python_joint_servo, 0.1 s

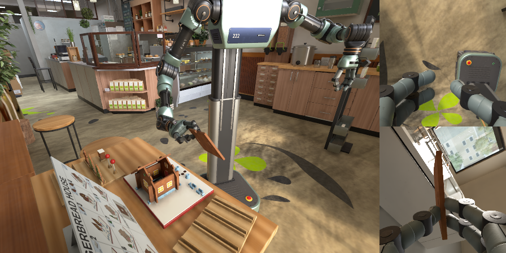R joints -22 30 74 1 52 -35, 455 -389 251, 94 28 18, -33 82 46, 0, tips 0 -9 145, 12 8 147, -12 8 146. L joints -13 71 128 67 -91 125, 350 380 332, 0 0 -100, -1 -100 0, 17, tips 0 18 146, 12 -17 147, -12 -17 146. Torso joints 891. Base. Camera 1005 -550 546, -88 24 -42, 27 96 -2
right.servo_j([-0.379, 0.523, 1.297, 0.017, 0.901, -0.610])
right.gripper.move(0.000)
right.move_thumb(0.000, -0.009, 0.145)
right.move_index(0.012, 0.008, 0.147)
right.move_middle(-0.012, 0.008, 0.146)
left.servo_j([-0.227, 1.246, 2.232, 1.178, -1.583, 2.186])
left.gripper.move(0.017)
left.move_thumb(0.000, 0.018, 0.146)
left.move_index(0.012, -0.017, 0.147)
left.move_middle(-0.012, -0.017, 0.146)
torso.move(0.891)
base.move(0.000, 0.000, 0.000)

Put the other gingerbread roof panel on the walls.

right.servo_j([-0.398, 0.451, 1.315, 0.174, 0.832, -0.733])
right.move_thumb(0.000, 0.010, 0.135)
right.move_index(0.012, -0.008, 0.138)
right.move_middle(-0.012, -0.008, 0.138)
left.servo_j([-0.228, 1.247, 2.232, 1.178, -1.581, 2.186])
left.gripper.move(0.018)
left.move_thumb(0.000, 0.019, 0.146)
left.move_index(0.012, -0.017, 0.146)
